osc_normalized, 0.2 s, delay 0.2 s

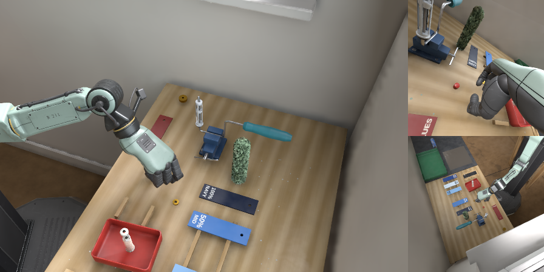R 524 -62 29, 0 0 -100, 77 -64 0, 14, tips 23 33 129, 23 80 131, 8 52 89, -13 48 79. Base. Camera 611 -632 859, 3 64 -76, 100 -6 -1

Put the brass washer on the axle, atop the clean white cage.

[0.025, -0.050, -0.001, 0.001, 0.000, -0.110, 0.75, 0.000, 0.000, 0.000, 0.000, 0.000, 0.000, 0.000, 0.000, 0.000, 0.000, 0.000, 0.000, 0.000, 0.000, 0.000]
